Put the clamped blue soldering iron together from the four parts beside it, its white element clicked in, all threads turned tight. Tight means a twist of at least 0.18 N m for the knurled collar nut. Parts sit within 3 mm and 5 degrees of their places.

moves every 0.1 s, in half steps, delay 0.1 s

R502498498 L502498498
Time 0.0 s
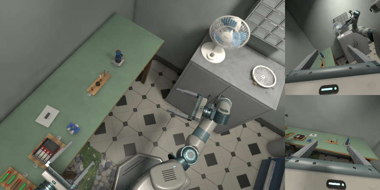C565 R574734349415529544546502589128e673774362 L461734278563507577572532438128e403805190

R500496498 L502496498
R500492498e500494500 L500492498e500494500
R500484498e500486500 L500484498e500486500
R502474498e500476500 L500474498e500478500
R503464496e500468500 L502464498e500468502
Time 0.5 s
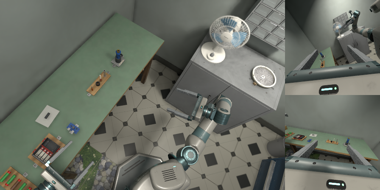C565 R574732349415529544546502589128e673772362 L461732278563507577572531438128e403803190

R502456498e500458500 L502456498e500458502
R500448498e498450502 L502448498e500450502
R500438498e495442505 L500438498e500440500
R500430498e491434506 L501430496e498432500
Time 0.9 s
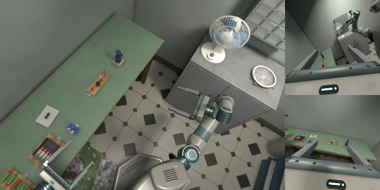C565 R574726349415529544546502589128e673765362 L461726278563507577572531438128e403795190

R502432498e491436506 L501432496e498434500
R502438498e495440503 L502438498e498438502
R502446498e498448502 L502444498e500446502
R500446498e500448500 L502446498e500448502
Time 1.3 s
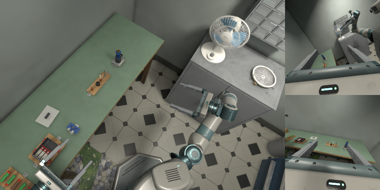C565 R574716349415529544546502589128e672755363 L461716278563507577572531438128e403785190

R500448498e500450500 L500446498e500450502
R501448496e500450500 L500448498e500452500
R503448496e500450500 L500448498e500450500
R502448498e500450502 L502448498e500450500
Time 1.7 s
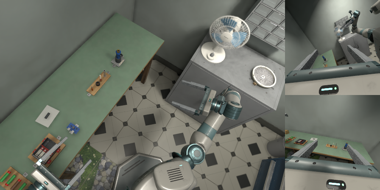C565 R574708349415529544546502589128e672747363 L461708278563507577572531438128e403777190

R502444498e500446502 L502444498e500446502
R500444498e500446500 L502444498e500446502
R500444498e500446502 L502444498e500446502
R500444498e500446500 L503444496e500448500
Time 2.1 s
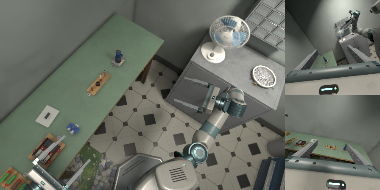C565 R574699349415529544546502589128e672739363 L461699278563507577572531438128e403769190

R502444498e500446500 L501444496e500446500
R502444498e500446500 L500444498e500446500
R503444496e500446500 L500444498e500446502
R503444496e500446502 L502444498e500446502
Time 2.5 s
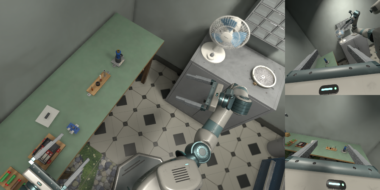C565 R574691349415529544546502589128e672730363 L461691278563507577572531438128e403760190

R500440498e498444502 L502440498e500442502
R500444498e500446500 L502444498e500446500
R500444498e500448500 L502444498e500448500
R502446498e500448500 L501446496e500448500
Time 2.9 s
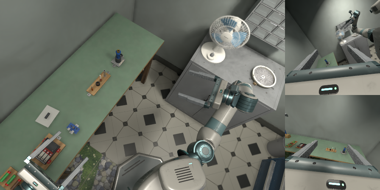C565 R574682349415529544546502589128e672721363 L461682278563507577572531438128e403752190

R502446498e500448500 L501446496e500448502
R502446498e498448502 L500446498e500448502
R503446496e500448500 L502446498e500448502
R503446496e500450500 L502446498e500450502
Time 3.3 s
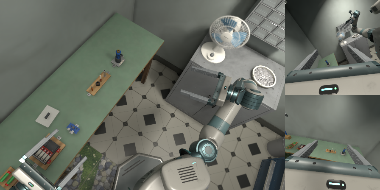C565 R574673349415529544546502589128e672713363 L461673278563507577572531438128e403743190

R503448496e500450500 L502448498e500450502
R502448498e500452500 L503448496e500452500
R500446498e498450502 L502448498e500450500
R500448498e498450502 L503448496e500450500
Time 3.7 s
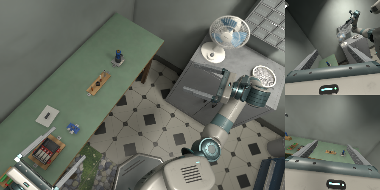C565 R574666349415529544546502589128e672705362 L461666278563507577572531438128e403735190

R500448498e498450502 L500448498e500450502
R502448498e500452502 L500448498e500450502
R503448496e500452500 L500448498e500452502
R503450496e500454500 L502450498e500452502
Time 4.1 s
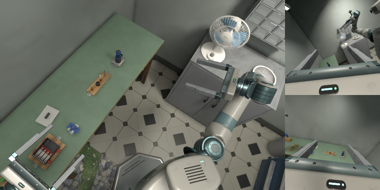C565 R574658349415529544546502589128e672697363 L461658278563507577572531438128e403728190

R503452496e500456500 L503452496e500456500
R502454498e500456502 L503454496e500456500
R500450498e500454502 L503452496e502454500
R500450498e502450498 L502450498e502452502
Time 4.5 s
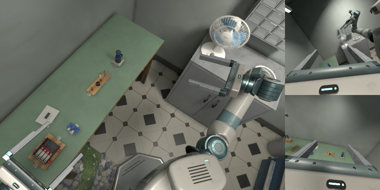C565 R574651349415529544546502589128e672690363 L461651278563507577572531438128e403720190

R500452498e507452495 L502450498e502454502
R503458496e509458494 L500456498e502458500
R503466496e507466495 L500466498e502468500
R503474496e502476498 L503474496
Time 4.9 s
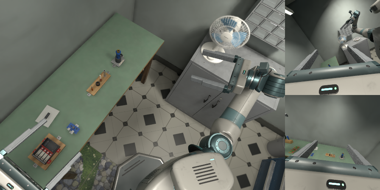C565 R574644349415529544546502589128e673683362 L461644278563507577572531438128e403714190

Re500486500
hold
L500496498
hold
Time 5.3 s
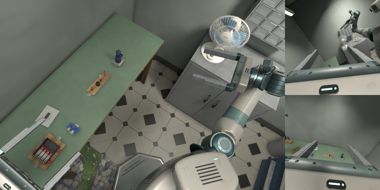C565 R574641349415529544546502589128e673681362 L461641278563507577572531438128e403712190

hold
hold
B501499502
B503495512
B507490528
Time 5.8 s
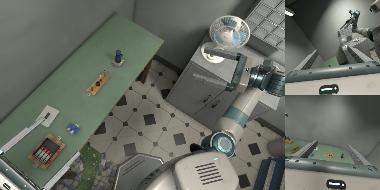C565 R573641349415529544546502589128e672681364 L460641277563507578572531439128e404712189

R502498502 B512484545
B516479557
B519475566
B520474571
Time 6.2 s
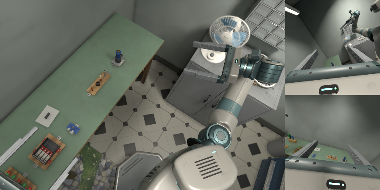C565 R559641358410529531533502594128e653681388 L458641271552507585580531449128e416712174

B520475571
B519476567
B517479559
B513483548
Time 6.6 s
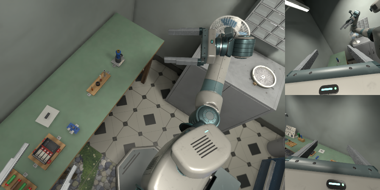C565 R538641368405529512514502599128e624681415 L456641262533507594589531466128e433712158

B508489532
B504494516
hold
hold
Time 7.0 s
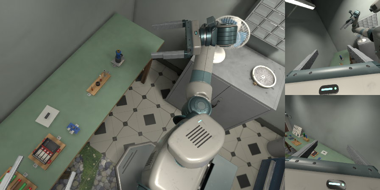C565 R529641370404529505505502600128e614681422 L455641258525507596591531474128e439712154

hold
hold
hold
hold
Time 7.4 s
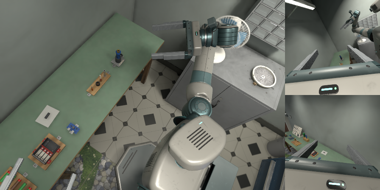C565 R529641369405529505506502600128e614681422 L455641257526507596591531474128e439712154

hold
hold
hold
hold
